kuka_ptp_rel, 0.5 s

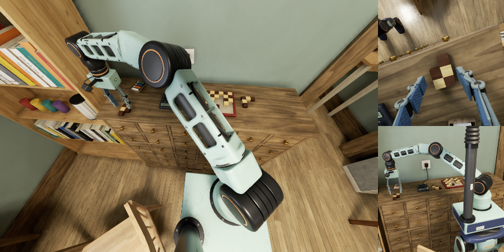R joints -41 56 33 52 -28 79 -108, 405 535 60, 0 -1 -100, 8 100 -1, 65. Torso joints 425. Base. Head 6 57. Camera -11 143 547, 54 5 -84, 10 -100 0

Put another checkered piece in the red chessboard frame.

PTP_REL {A1 -0.41, A2 0.60, A3 -0.29, A4 0.29, A5 -0.44, A6 -0.81, A7 -0.25}
